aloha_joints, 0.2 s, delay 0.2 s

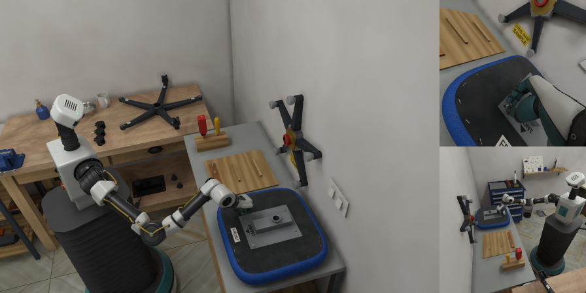R joints 30 56 88 57 -79 -2, 517 -543 109, 0 1 -100, 100 0 0, 3, tips 14 36 124, 24 54 125, 7 53 126, -10 41 60, -21 40 55. Torso joints 328. Base. Camera -69 -1362 1337, 40 66 -64, 82 -57 -7
[0.532, 0.983, 1.529, 0.991, -1.383, -0.033, 0.03, 0.014, 0.036, 0.124, 0.024, 0.054, 0.125, 0.007, 0.053, 0.126, -0.010, 0.041, 0.060, -0.021, 0.040, 0.055, 0.328, 0.000, 0.000, 0.000]

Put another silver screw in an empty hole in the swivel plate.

[0.533, 0.968, 1.516, 0.977, -1.376, -0.044, 0.00, 0.014, 0.040, 0.123, 0.023, 0.052, 0.125, 0.006, 0.051, 0.125, -0.010, 0.041, 0.060, -0.021, 0.040, 0.055, 0.328, 0.000, 0.000, 0.000]
